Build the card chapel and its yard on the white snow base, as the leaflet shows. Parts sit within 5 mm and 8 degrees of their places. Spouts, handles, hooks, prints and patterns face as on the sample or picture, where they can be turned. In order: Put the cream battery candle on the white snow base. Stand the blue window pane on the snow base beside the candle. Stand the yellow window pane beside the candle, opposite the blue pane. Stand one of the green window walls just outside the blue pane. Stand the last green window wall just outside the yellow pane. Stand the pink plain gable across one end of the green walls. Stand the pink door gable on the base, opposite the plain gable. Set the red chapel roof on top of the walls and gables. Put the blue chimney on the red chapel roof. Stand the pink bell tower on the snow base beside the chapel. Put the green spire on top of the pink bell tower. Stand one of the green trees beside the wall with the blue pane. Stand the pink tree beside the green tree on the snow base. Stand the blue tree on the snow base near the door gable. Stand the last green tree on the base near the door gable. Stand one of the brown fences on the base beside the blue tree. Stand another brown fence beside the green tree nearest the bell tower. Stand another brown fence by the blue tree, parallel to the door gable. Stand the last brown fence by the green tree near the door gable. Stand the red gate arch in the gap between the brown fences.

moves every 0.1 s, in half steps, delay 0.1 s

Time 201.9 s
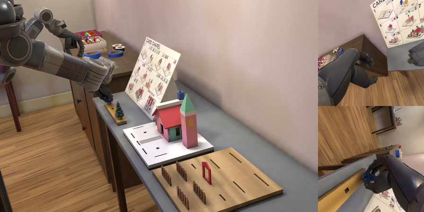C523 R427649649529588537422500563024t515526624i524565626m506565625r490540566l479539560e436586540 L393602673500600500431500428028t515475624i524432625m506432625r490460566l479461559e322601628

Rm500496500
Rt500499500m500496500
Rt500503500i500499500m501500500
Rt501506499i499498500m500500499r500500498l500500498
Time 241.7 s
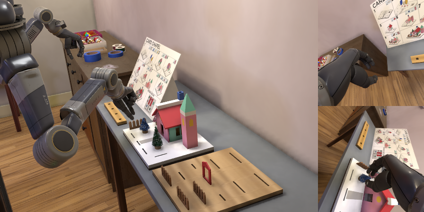C523 R463634555537592509488495599017t514531624i524562626m506563625r490540566l479539559e423608456 L393602672500600500431500428028t515475624i524432625m506432625r490460566l479461559e322601628

R520506403498534518500
R527506405498534518500
R535506409500534517500
R542506412502534516500
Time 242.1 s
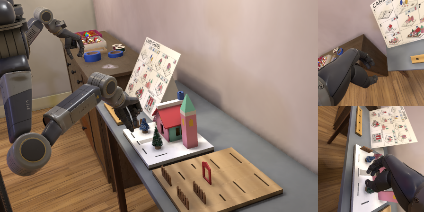C523 R466635534526597500515496599017t514531624i524562626m506563625r490540566l479539559e410605446 L393602673500600500431500428028t515475624i524432625m506432625r490460566l479461559e322601628

R547504413504534518500
R550504416504534518500
R554504414504532516500
R554504416506532515500
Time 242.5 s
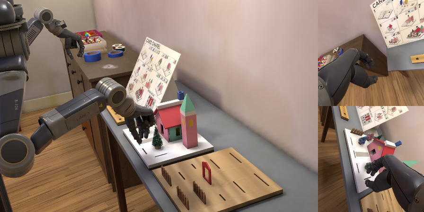C523 R476636515513599498540497592017t514531624i524562626m506563625r490540566l479539559e405603441 L393602672500600500431500428028t515475624i524432625m506432625r490460566l479461559e322601628

R554504416507534514500
R554506416509534514500
R556506415509534512500
R557504417509534512500
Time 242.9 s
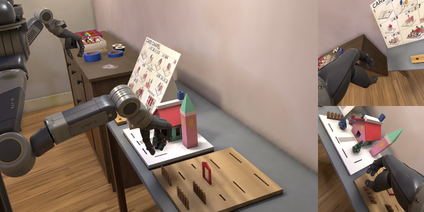C523 R488637497501600502562498578017t514531624i524562626m506563625r490540566l479539559e405601440 L393602672500600500431500428028t515475624i524432625m506432625r490460566l479461559e322601628

R560504419510534511500e524482489
R561506416512534510500e527480488
R563504417512534510500e533482492
R562504420512532510500e537482495
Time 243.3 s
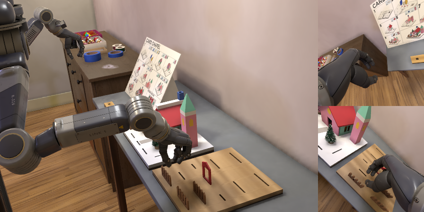C523 R501639479493599511580499560017t514531624i524563626m506563625r490540566l479539559e410598438 L393602672500600500431500428028t515475624i524432625m506432625r490460566l479461559e322601628

R558508426512530509500e538482499
R551512436510528505500e534484500
R532518460507518502500
R513522483503508501500
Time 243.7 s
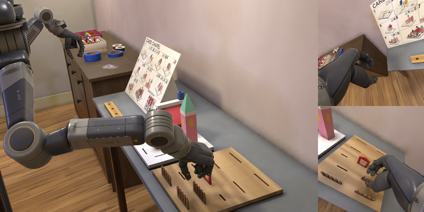C523 R514641463490597523592500540017t514531624i524563626m506563625r490540566l479539559e419594437 L393602672500600500431500428028t515475624i524432625m506432625r490460566l479461559e322601628

R502514495
hold
hold
hold
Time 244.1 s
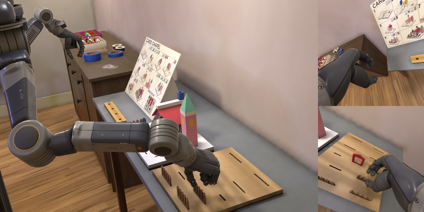C523 R516644461490596524593500536017t514531624i524563626m506563625r490540566l479539559e420594438 L393602672500600500431500428028t515475624i524432625m506432625r490460566l479461559e322601628

hold
R497512499
R497524499i500499500
R497528499t501505499i500497499m500498499r500500499l500500499
R498526501t501501500i500498500m500498500r500500501l500500501
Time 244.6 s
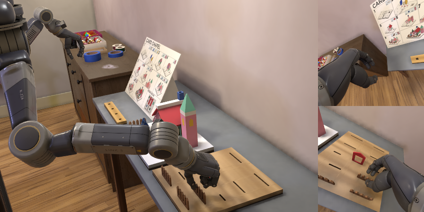C523 R516646461490596524593500536017t514531624i524562626m506563625r490540566l479539559e420595439 L393602672500600500431500428028t515475624i524432625m506432625r490460566l479461559e322601628

R500516500t501503499i500498499r500500499l500500499
Rt501505498i500498499m500498499r500500497l500500498
Rt500498500i500501500m500501500r500501500l501500500
Rt500501500i500499500m500499499r500500501l501500500
